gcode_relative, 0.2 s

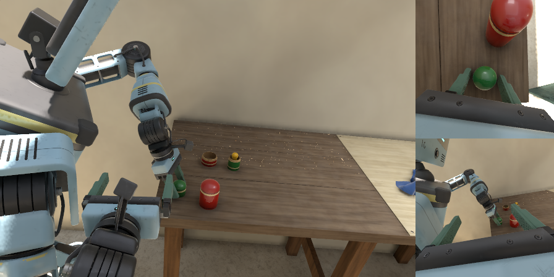R 266 -296 286, 41 91 -7, 91 -41 6, 110. L 446 -51 23, 33 -26 -91, -62 -78 0, 60. Base. Camera 179 -729 647, 40 76 -51, 91 -41 10

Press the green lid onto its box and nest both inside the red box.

T2 G91 G1 X0.8 Y0.1 Z-1.5
